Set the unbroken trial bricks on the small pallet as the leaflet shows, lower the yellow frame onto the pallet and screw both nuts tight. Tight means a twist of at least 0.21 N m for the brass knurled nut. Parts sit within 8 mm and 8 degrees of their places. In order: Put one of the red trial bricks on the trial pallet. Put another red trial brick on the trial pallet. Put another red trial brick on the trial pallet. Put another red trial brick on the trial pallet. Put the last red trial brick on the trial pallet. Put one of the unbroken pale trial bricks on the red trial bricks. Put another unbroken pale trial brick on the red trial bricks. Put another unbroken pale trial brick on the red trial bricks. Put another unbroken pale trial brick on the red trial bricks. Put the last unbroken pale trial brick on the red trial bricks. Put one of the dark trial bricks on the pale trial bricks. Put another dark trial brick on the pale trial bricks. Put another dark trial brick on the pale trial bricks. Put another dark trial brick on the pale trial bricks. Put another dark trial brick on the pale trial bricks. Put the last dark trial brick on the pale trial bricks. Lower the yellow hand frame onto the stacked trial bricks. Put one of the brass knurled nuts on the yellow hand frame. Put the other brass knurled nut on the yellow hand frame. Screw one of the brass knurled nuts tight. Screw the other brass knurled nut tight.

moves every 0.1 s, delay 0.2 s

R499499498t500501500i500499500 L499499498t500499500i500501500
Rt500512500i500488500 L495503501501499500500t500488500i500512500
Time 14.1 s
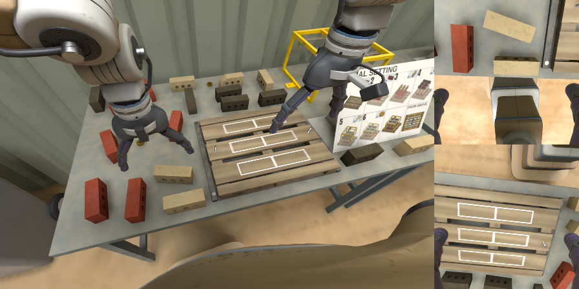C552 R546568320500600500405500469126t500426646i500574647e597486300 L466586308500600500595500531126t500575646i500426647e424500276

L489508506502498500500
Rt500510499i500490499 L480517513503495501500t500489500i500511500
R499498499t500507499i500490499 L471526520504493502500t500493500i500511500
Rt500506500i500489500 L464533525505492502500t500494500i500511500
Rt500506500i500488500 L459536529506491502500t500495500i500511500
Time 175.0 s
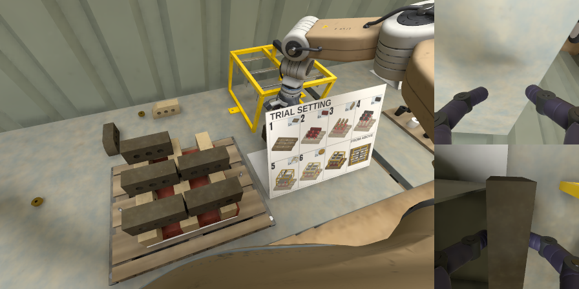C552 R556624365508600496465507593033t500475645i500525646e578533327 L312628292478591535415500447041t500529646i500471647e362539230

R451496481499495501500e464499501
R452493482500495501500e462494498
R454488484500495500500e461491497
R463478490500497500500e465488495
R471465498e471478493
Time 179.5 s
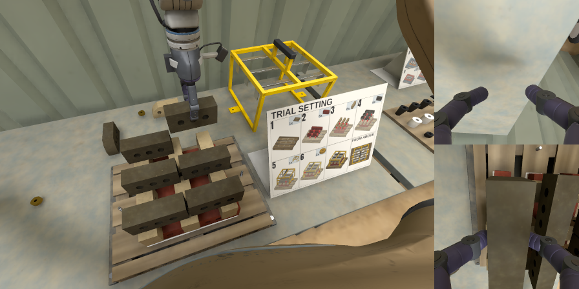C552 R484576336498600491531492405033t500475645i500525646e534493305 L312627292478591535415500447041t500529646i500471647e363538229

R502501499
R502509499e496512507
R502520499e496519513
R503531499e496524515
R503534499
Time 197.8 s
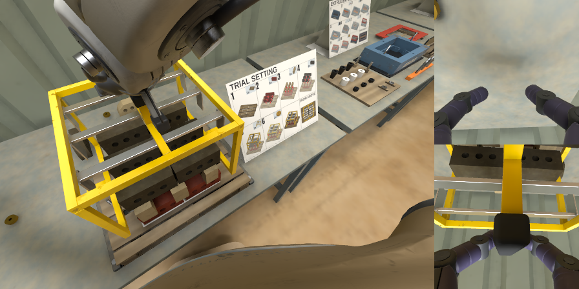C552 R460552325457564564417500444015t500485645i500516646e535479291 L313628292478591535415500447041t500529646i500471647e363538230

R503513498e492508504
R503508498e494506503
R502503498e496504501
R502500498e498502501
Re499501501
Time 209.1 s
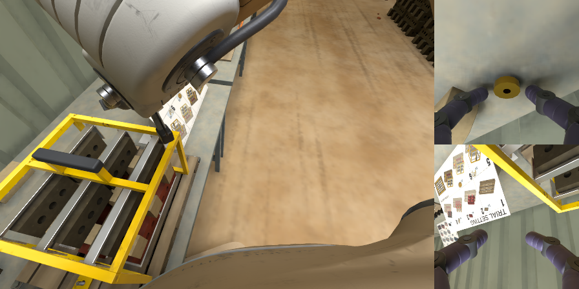C552 R460557325457564564417500444042t500470646i500529646e533485297 L312646294478591535415500447039t500528646i500472647e368553239

Lt500483493i500526489
L503500498499500500500t500472486i500540477
Lt500470485i500541475
Lt500470484i500541475
L504498499
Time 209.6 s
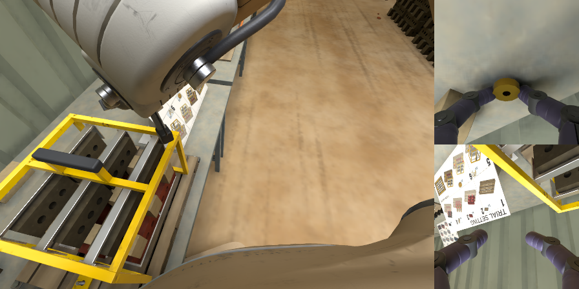C552 R460557325457564564417500444042t500470646i500529646e532485297 L311647294478591535415500447021t500519645i500481646e369554240

L505490499500502500500
L508480499500504500500t500471485
L516467499500510500500t500474487i500538478
L528459501500517500500t500479491i500532485
L536455502500522500500i500531485
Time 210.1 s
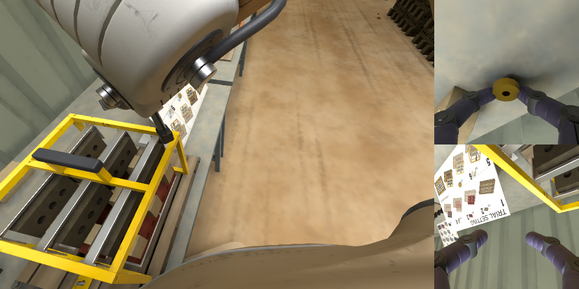C552 R460557325457564564417500444042t500470646i500529646e533485297 L313644294479591535414500449021t500519645i500481646e367550238

L540455503500526499500t500476489i500535482
L542457503500528499500t500473487i500539478
L544459504500529499500t500471485i500542474
L543460504500529499500
L543459505499529499500
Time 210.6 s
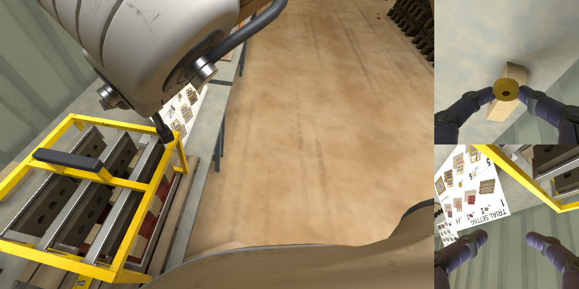C552 R460557325457564564417500444042t500470646i500529646e533485297 L330623296493591541401499484021t500519645i500481646e361534224

L544459505499529500500
L544460505499529500500
L544459504500529499500
L544458505500529499500
L543460505499529499500
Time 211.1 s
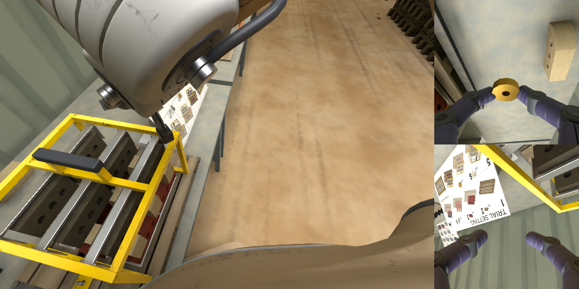C552 R460557325457564564417500444042t500470646i500529646e533485297 L351604299513591539406499533021t500518645i500481646e361526220

L544459505499529499500
L544459505499529499500
L545459505500529500500e515470526
L543461505499528500500e519468527
L540463504499526499500e521470527
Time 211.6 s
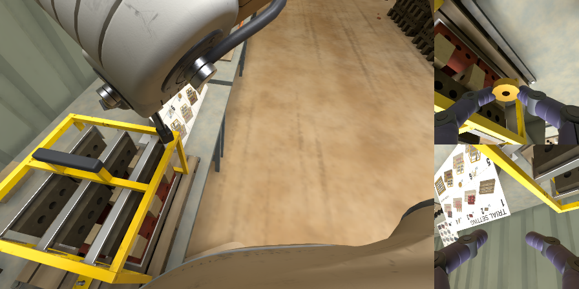C552 R460557325457564564417500444042t500470646i500529646e533485297 L373584301530591528433499574021t500518645i500481646e365516228

L532470504499521499500
L523480502500514499500
L513489500500507499500t500473487i500539477
Lt500479491i500532484
Lt500485495i500524490
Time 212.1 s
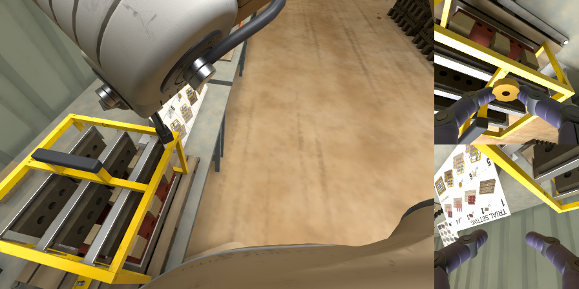C552 R460557325457564564417500444042t500470646i500529646e532485297 L389569303539591514467500594021t500518645i500481646e373503238

Lt500487496i500521492
hold
Lt500486495
L502499499
hold
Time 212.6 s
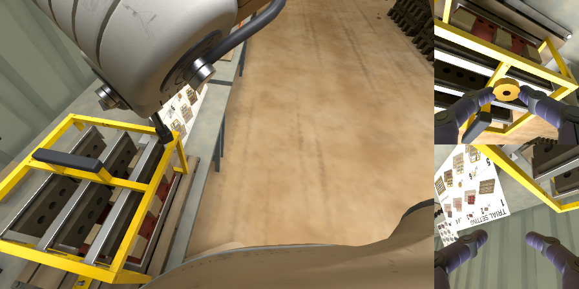C552 R460557325457564564417500444042t500470646i500529646e532485297 L391568303540591513469500595022t500520646i500481646e373502238

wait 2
B500501502
L502499499 B498502510
B496504523
B494506536
B493507548
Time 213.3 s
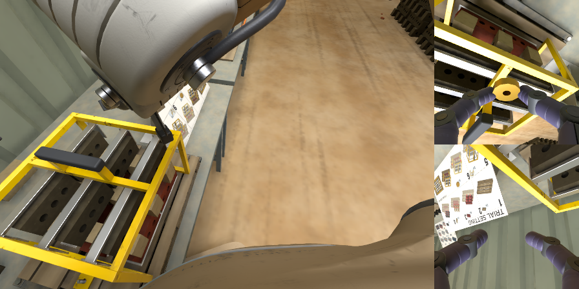C552 R460557324457564563417499444042t500470646i500529646e533485296 L391569303540591513469500595022t500520646i500481646e373503239

B491509558
B489510568
L502498499 B488511574
B488512578
B487513582
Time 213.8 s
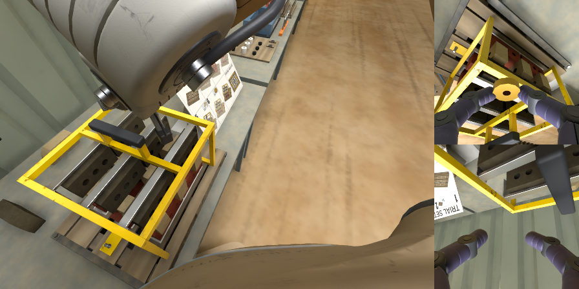C552 R460557324457564564417500444042t500470646i500529646e534485296 L391569303540591513469500595022t500520646i500481646e374503242

B486513582
B487512580
B488512577
B489511570
B489510564
